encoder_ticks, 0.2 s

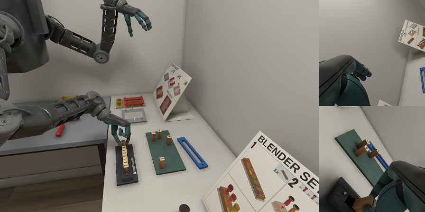R joints 22 59 -66 125 -4 -80 64, 409 -275 69, 6 -38 -92, 100 2 5, 6, tips 15 32 124, 16 59 125, 7 45 62, -10 42 56. L joints 54 14 -22 117 45 -98 -1, 529 55 498, 33 -10 -94, -60 74 -29, 96, tips 15 12 123, 21 -106 124, 4 -106 125, -13 -107 122. Torso joints 443. Base. Camera 426 -929 562, 19 88 -44, 98 -21 1
2294,2718,1298,3467,2007,1137,2777,6,15,32,124,16,59,125,7,45,62,-10,42,56,2658,2205,1796,3379,2559,928,2034,96,15,12,123,21,-106,124,4,-106,125,-13,-107,122,443,0,0,2048

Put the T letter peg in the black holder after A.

2290,2717,1296,3460,2002,1144,2781,0,16,44,120,17,47,121,6,45,62,-10,42,56,2658,2205,1796,3379,2559,928,2034,96,15,12,123,21,-106,124,4,-106,125,-13,-107,122,443,0,0,2048
